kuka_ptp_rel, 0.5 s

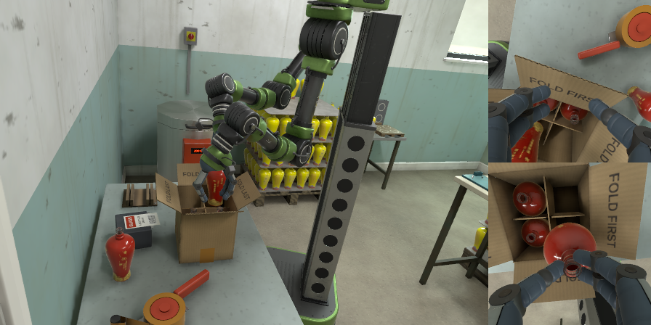R joints -61 44 64 31 -84 129, 354 388 324, 0 -3 -100, 42 -91 3, 10, tips 0 -13 145, 12 13 146, -12 15 146. L joints 59 3 121 12 -88 164, 319 574 292, -2 -3 -100, 77 63 -4, 43, tips 0 31 146, 12 -30 147, -12 -30 147. Torso joints 706. Base. Camera 137 1397 785, 12 -90 -41, -98 -18 11

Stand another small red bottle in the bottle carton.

R: PTP_REL {A1 0.00, A2 -0.76, A3 -10.96, A4 1.45, A5 9.98, A6 -6.29}
R: GRIP(0.0)
